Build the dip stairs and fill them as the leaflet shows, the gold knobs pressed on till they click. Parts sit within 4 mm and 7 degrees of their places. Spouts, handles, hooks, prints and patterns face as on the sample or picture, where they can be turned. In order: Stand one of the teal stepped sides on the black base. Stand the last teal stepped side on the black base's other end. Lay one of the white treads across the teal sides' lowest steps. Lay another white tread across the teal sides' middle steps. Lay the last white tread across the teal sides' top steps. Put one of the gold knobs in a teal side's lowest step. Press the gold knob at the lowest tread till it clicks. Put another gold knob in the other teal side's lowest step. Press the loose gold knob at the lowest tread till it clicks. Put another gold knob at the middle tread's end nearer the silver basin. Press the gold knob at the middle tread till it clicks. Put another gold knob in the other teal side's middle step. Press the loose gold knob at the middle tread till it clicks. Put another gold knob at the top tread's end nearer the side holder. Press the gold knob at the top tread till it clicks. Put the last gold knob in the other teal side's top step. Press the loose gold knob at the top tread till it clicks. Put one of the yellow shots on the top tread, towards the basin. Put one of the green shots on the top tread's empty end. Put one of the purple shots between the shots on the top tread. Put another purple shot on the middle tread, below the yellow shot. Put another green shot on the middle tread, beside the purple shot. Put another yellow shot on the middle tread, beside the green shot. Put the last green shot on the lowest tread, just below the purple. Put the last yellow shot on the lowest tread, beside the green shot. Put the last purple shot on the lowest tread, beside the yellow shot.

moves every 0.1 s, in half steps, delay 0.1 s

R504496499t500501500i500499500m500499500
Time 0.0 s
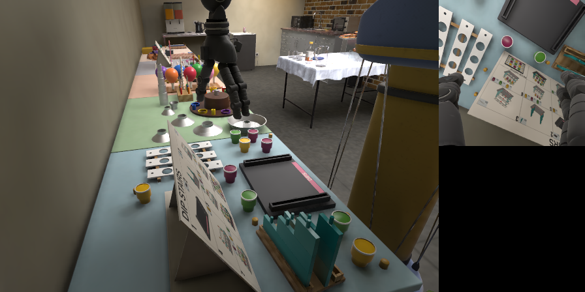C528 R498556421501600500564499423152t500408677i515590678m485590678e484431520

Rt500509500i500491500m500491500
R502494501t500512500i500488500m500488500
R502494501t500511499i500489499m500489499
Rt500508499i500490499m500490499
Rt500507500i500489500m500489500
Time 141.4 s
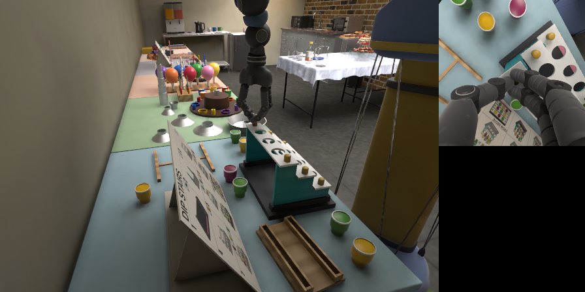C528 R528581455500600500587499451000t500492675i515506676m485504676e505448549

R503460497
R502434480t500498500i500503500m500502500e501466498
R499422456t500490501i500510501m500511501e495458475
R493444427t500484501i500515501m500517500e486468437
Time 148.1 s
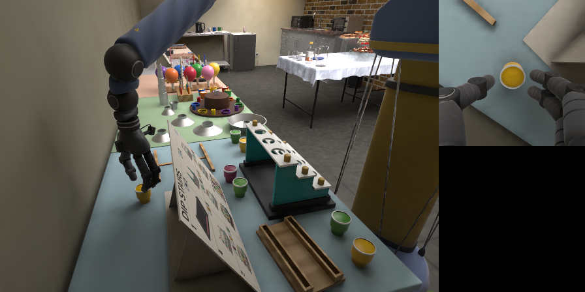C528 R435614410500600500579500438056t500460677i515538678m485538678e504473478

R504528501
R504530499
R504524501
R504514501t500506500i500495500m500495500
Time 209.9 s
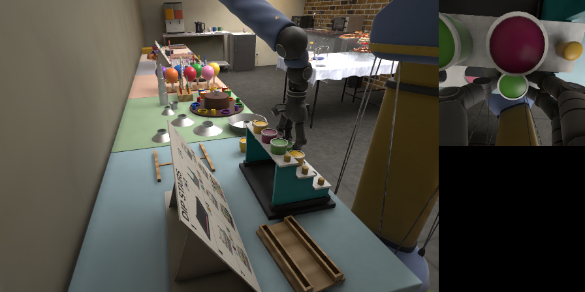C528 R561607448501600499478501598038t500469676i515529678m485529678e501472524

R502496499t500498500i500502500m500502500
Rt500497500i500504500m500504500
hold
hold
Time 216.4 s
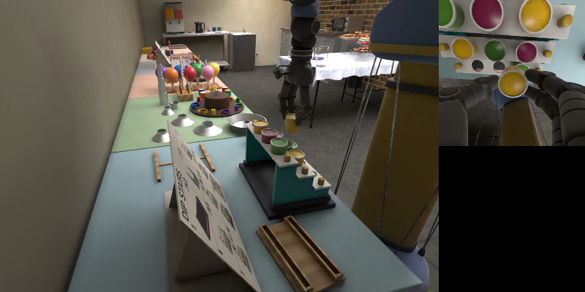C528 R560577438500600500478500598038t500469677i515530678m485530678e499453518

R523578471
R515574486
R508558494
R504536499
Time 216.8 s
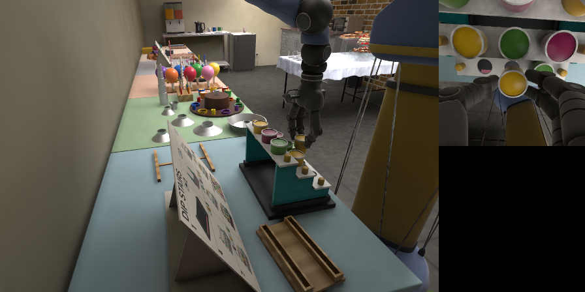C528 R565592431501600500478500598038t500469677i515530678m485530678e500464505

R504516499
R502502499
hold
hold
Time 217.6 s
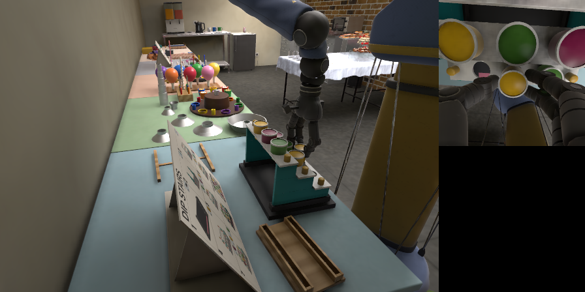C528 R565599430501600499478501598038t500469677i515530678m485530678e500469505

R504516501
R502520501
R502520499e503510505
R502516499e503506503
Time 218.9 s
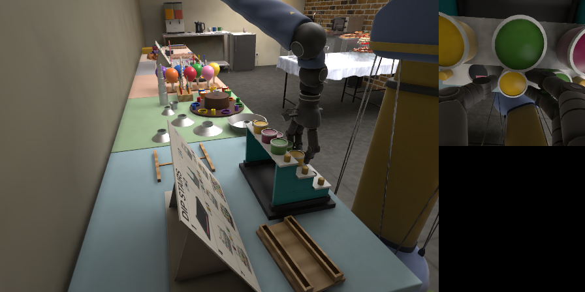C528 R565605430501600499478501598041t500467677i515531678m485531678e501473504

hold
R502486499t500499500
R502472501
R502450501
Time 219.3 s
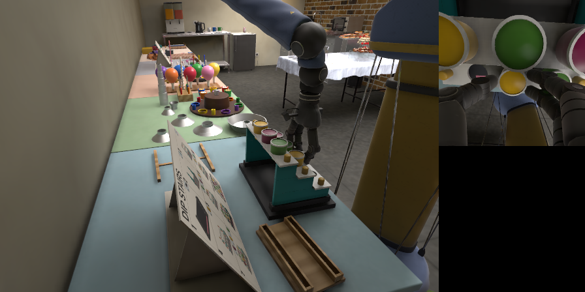C528 R565604430501600499478501598045t500466677i515533678m485533678e501472504

R503432505t500496500i500504500m500504500
R492416514t500495500i500505500m500505500
R481412530e494436561
R463430554502498501500e497444593
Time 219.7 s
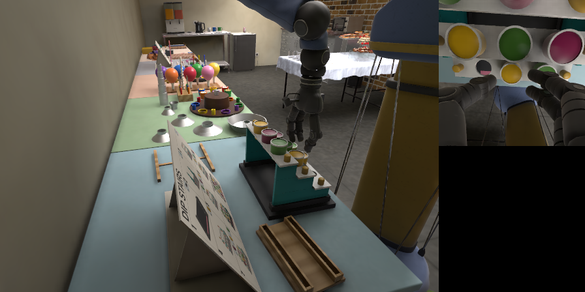C528 R564591431500600499478501598051t500462677i515536678m485536678e500464508

R451456573e505466621
R443484585502498499500e512484639
R442500589e520492640
R445510592502498501500e527502640
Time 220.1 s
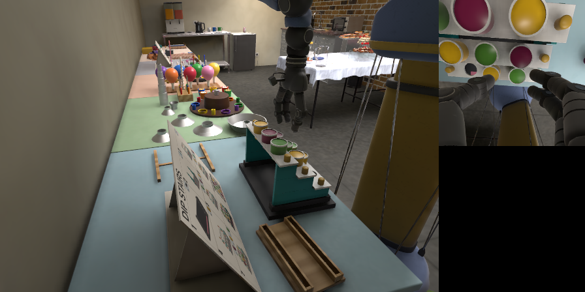C528 R554581445501600499477501597055t500460677i515538678m485538678e501455530

R449506593e536500636
R457508596502498501500e541500634
R460508599
R466508600
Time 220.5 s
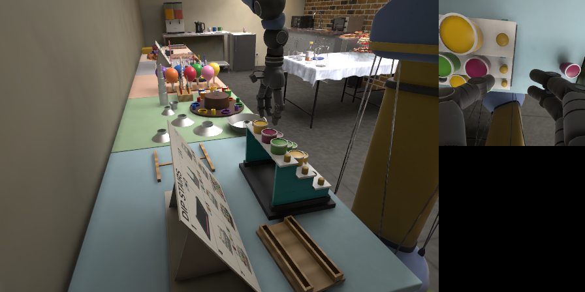C528 R543583465501600499476501597055t500460677i515538678m485538678e508455558

R473508603499498502500
R483508606
R491510606499496502500
R498520602
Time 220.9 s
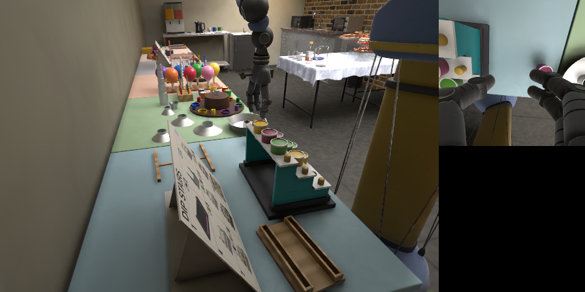C528 R537585487501600499475501597055t500460677i515538678m485538678e521457585

R503534593
R503556572
R504574549
R503582530
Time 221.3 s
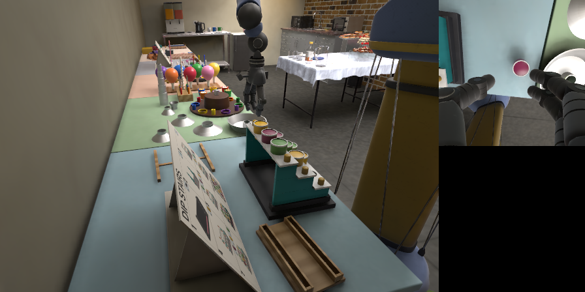C528 R536593506501600498473502596055t500460677i515538678m485538678e535458603

R502576515
R502556507
R506534502
R504512501
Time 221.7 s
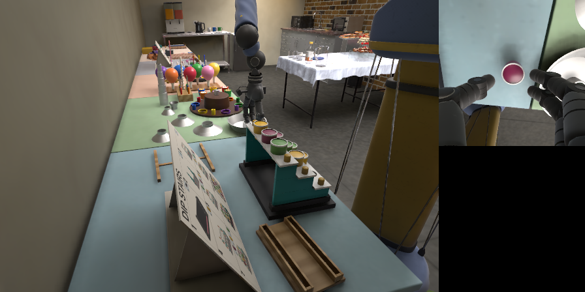C528 R536609511501600499473501596056t500460677i515538678m485538678e533462601

hold
hold
hold
R502506499
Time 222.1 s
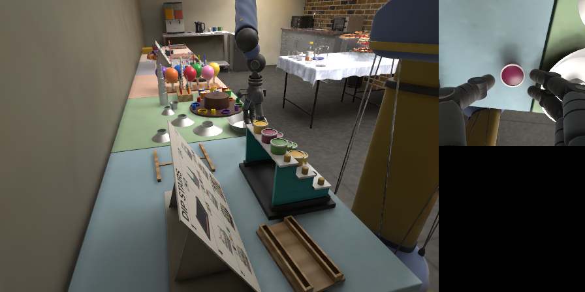C528 R536611511500600499473501596056t500460677i515538678m485538678e533462601

R502516499
R502526499502500499500
R502532499
R502530499500500500500
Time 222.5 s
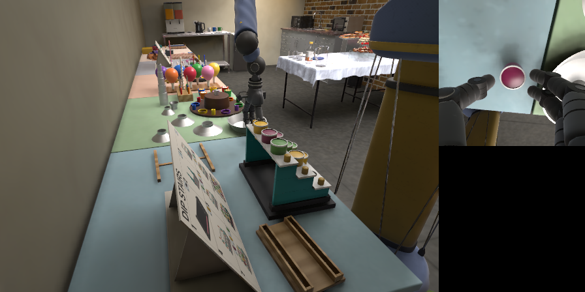C528 R536615511501600499473501596056t500460677i515538678m485538678e531463598

R504520501t500505500i500496500m500495500
R504510501i500495500
Rt500505500i500495500m500495500
Rt500506500i500495500m500495500
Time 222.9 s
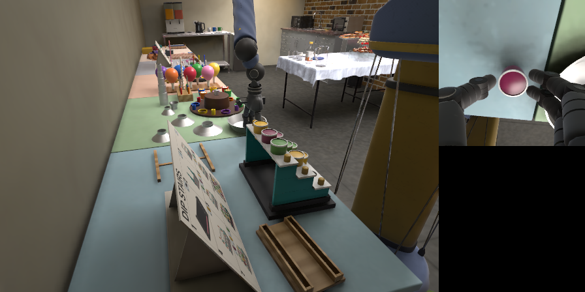C528 R536620511501600499473501596049t500464677i515536678m485535678e529465596

Rt500505500i500495500m500495500
Rt500506500i500495500m500495500
R502498499t500501500i500499500m500499500
Rt500504499i500498499m500498499
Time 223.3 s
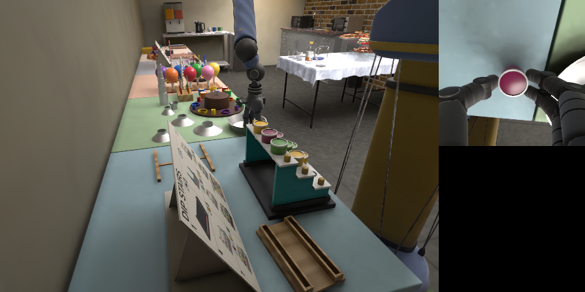C528 R536620511501600499473501596041t500468677i515532678m485531678e529465596

Rt500507498i500495499m500495499
R502496499t500509497i500493498m500494498
R502484499
R502468499i500493498m500493498
R502442501t500508498
R502416501
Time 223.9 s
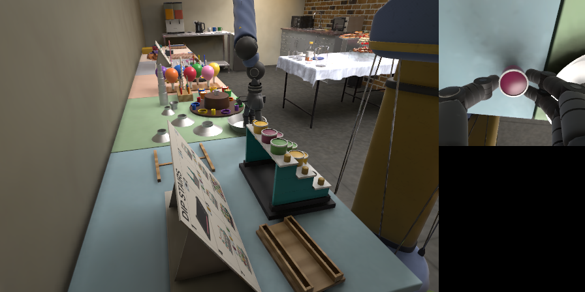C528 R536617511501600499473501596038t500470676i515531678m485530678e530464597

R502396494
R503388489
R503386476
R499392460
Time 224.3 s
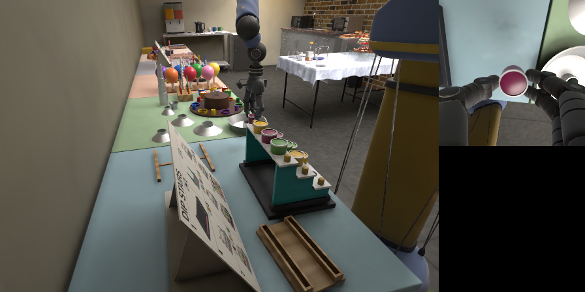C528 R536598510501600499473501596038t500470676i515531678m485530678e537459605

R499410435502502501500
R499430412
R503456394e423496404
R509474386e418496390
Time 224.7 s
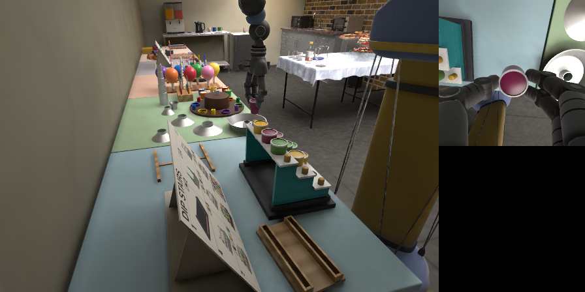C528 R536579498500600499474501597038t500470676i515531678m485530678e531458599

R520482385501502498500e425498383
R532484386e431496383
R539484393e441498378
R543484394e448500376
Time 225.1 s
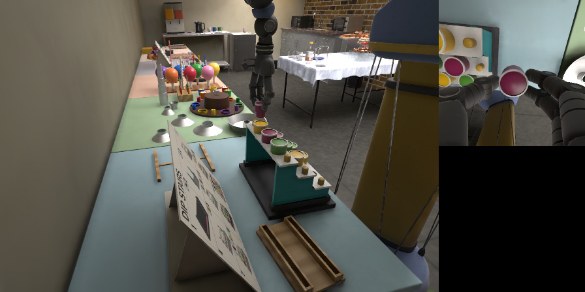C528 R539575474501600500475500597038t500470676i515531678m485530678e514457573

R547484393498502499500e456500376
R551482394e463496374
R554484397
R558484398498502499500
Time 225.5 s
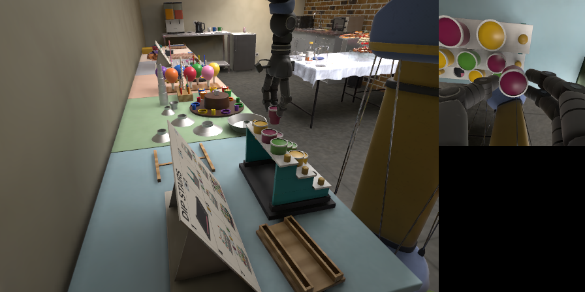C528 R548573452501600500476501597038t500470676i515531678m485530678e503456544

R557490402
R556498406500502500500e489486369
R555514408500502500500
R551530413
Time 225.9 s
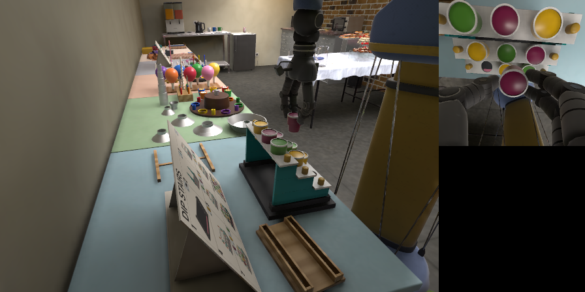C528 R559571431501600500477501597038t500470676i515531678m485530678e499455514

R542556429e507484387
R531572447
R519580466
R513584485
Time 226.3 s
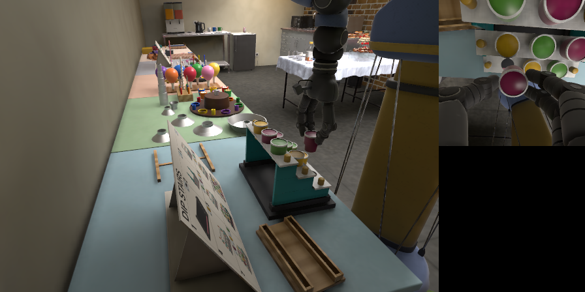C528 R569584414501600500478500598038t500470676i515531678m485530678e501458486

R506564495
R504542501
R502518501
R504504501
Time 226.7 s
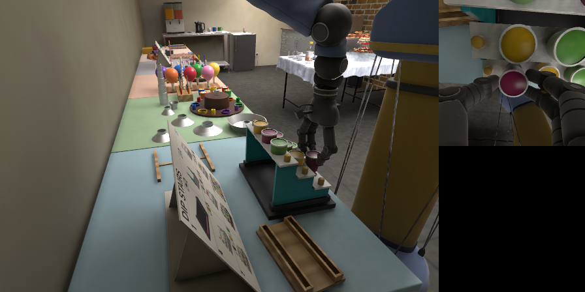C528 R569596413501600500478500598038t500470676i515531678m485530678e502465484

hold
hold
R502504499
R502510499
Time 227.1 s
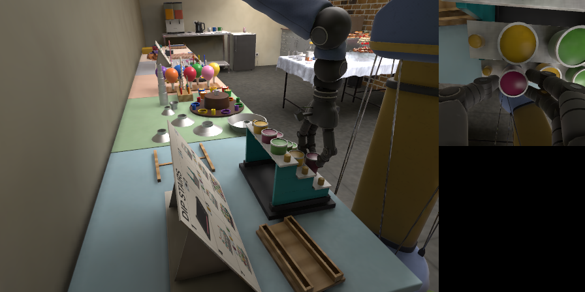C528 R569597413501600500478501598038t500470676i515531678m485530678e502466484

R502514501e502508501
R502514501e499504504
R502516501
R502520501
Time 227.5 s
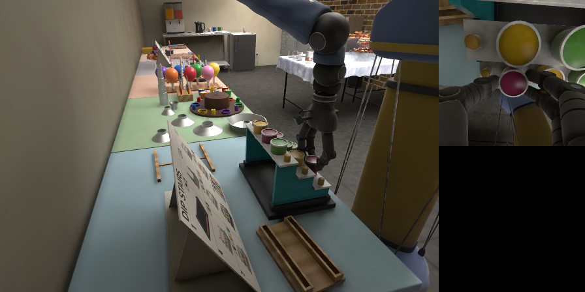C528 R569601413501600499478501598038t500470676i515531678m485530678e502468484

R504520501
R504516499
R502506499
hold
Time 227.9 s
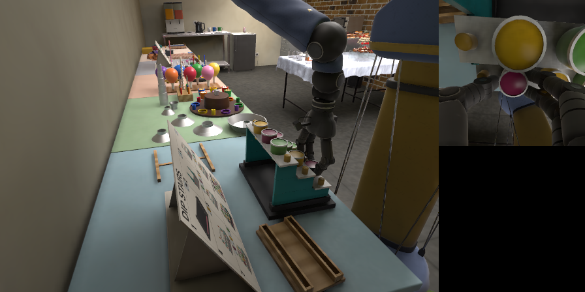C528 R569605413501600500478501598038t500470676i515531678m485530678e503471483

hold
hold
R504496501t500504499i500497499m500497499
R504492501t500499500i500499500m500499500
Rt500498500i500501500m500502500
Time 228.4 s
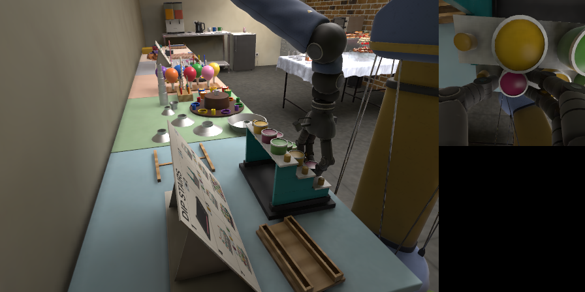C528 R569605413501600499478501598039t500469677i515531678m485530678e503471484

R502496499t500498500i500503500m500503500
R502498499t500499500
Rt500499500
hold
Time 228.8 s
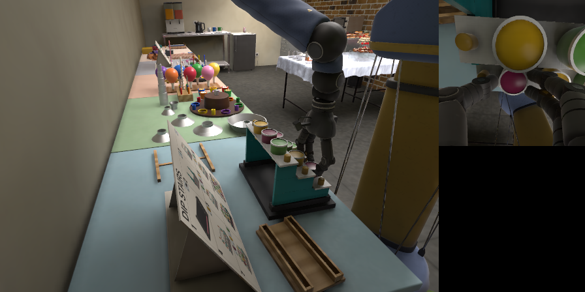C528 R569605413501600499478501598044t500467677i515534678m485533678e503470484

R502492501t500498500i500499500
R502482501
R504470499
R504458499
R502444501
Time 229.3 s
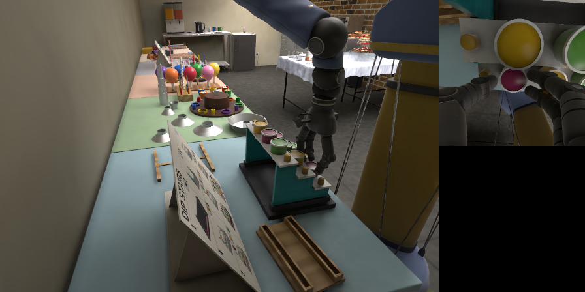C528 R569601413501600499478501598046t500465677i515533678m485533678e502468484

R502426501
R502412499t500492500i500509500m500508500e495436509
R504404499t500489500i500511500m500511500
R504400499i500510500
